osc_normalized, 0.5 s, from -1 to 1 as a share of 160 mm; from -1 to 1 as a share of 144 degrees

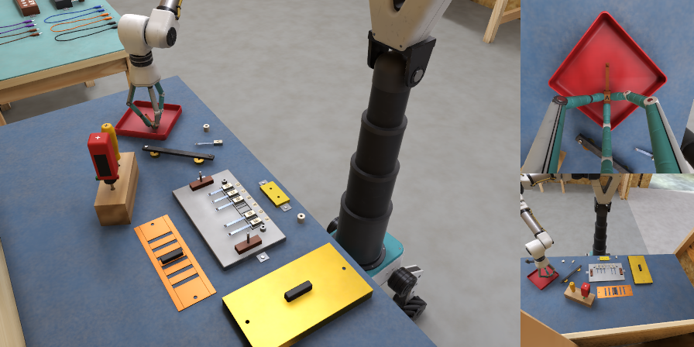R 466 -483 23, 0 -1 -100, -81 59 -1, 13, tips 0 -13 199, 11 6 199, -11 5 199. Base. Camera 885 592 808, -45 -59 -67, -79 61 0

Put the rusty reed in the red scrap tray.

[0.001, 0.003, 0.004, 0.000, 0.000, 0.000, 0.85, 0.000, -0.042, 0.010, 0.050, 0.040, 0.018, -0.029, 0.017, 0.008, 0.000, 0.000, 0.000]
